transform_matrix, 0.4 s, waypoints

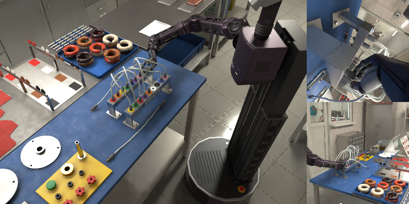R 544 -204 131, 79 57 -24, -59 81 0, 15, tips 12 27 104, 20 54 105, 5 54 105, -8 34 52, -18 33 46. Base. Camera 578 936 1077, -5 -68 -73, -100 7 0
matrix: -0.196 -0.587 0.785 0.544 -0.144 0.810 0.569 -0.204 -0.970 -0.001 -0.243 0.131; gripper: 0.015; thumb: 0.012 0.027 0.104; index: 0.020 0.054 0.105; middle: 0.005 0.054 0.105; ring: -0.008 0.034 0.052; little: -0.018 0.033 0.046
base: 0.000 0.000 0.000

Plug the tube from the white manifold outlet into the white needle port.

matrix: -0.193 -0.588 0.785 0.541 -0.146 0.809 0.570 -0.203 -0.970 -0.005 -0.242 0.145; gripper: 0.030; thumb: 0.012 0.018 0.104; index: 0.019 0.060 0.106; middle: 0.005 0.060 0.105; ring: -0.008 0.033 0.055; little: -0.018 0.033 0.048
